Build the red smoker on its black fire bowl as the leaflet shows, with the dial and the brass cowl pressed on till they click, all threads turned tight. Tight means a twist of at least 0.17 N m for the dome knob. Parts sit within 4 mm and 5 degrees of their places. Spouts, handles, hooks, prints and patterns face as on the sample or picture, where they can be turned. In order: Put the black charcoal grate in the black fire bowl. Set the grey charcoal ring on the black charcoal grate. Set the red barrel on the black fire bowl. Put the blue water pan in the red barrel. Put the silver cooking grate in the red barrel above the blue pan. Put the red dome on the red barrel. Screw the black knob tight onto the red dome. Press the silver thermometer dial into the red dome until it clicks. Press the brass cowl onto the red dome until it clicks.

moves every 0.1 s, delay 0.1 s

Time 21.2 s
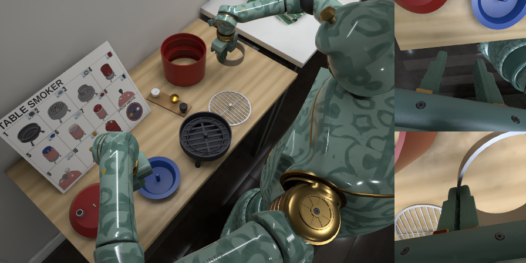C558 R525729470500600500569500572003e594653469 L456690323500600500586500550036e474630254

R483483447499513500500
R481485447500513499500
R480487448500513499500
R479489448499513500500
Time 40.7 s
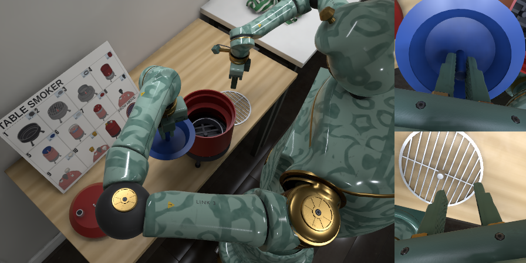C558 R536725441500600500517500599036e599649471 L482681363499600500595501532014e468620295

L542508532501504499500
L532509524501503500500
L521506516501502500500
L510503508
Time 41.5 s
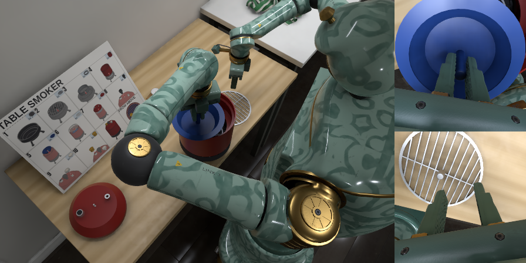C558 R535725441500600500517500599036e599649471 L499685376500600500596500527014e471620311

L509505514
L512508519
L513510521
L512513518
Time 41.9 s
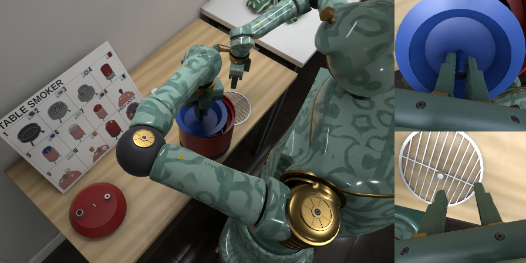C558 R536725441500600500517500599036e599649471 L502687381500600500596500527014e473622317

L509518513
L505522507
L502523502
L501524500
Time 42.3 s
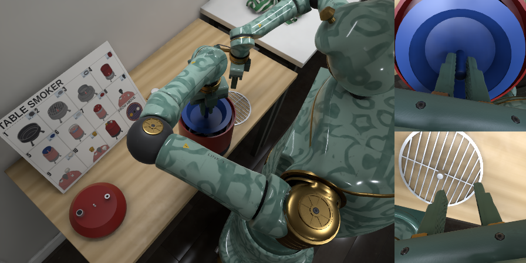C558 R536725441500600500517500599036e599649471 L505697388500600500596500527014e475629324

L501523499
L501523499
L500522500
L500519500
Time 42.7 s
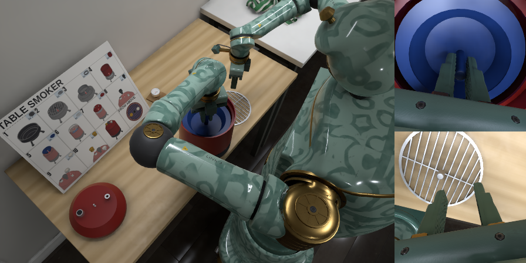C558 R536725441500600500517500599036e599649471 L505707388500600500596500527014e475636325

L501515500
L501508499
L500502499
hold
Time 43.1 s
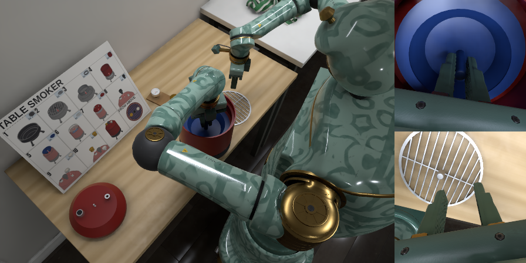C558 R536725441500600500517500599036e599649471 L506713388500600500596500527014e475639325

hold
R500500500 L500500500500500500516
hold
hold
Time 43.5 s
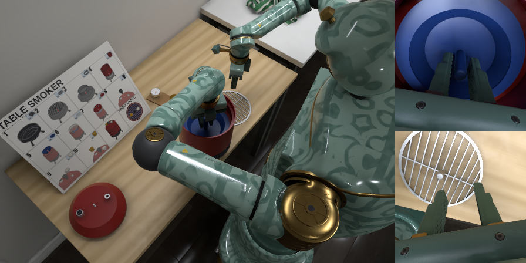C558 R535725441500600500517500599036e599649471 L505713388500600500596500527030e475639325

hold
R500503496 L501493499
R498511491 L500482499
R496520485 L500471500
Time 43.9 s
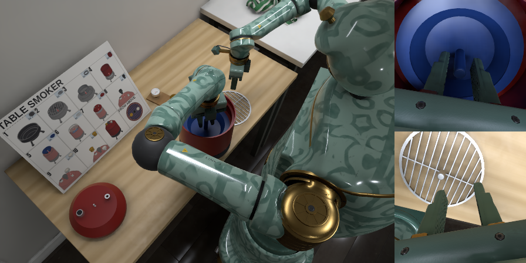C558 R535727440500600500517500599036e598649471 L506711387500600500596500527030e475638325

R495527479 L500462500
R496526480 L497457498500503500496
R497518485 L492456495500507500500
R498510492 L482464487500512500500
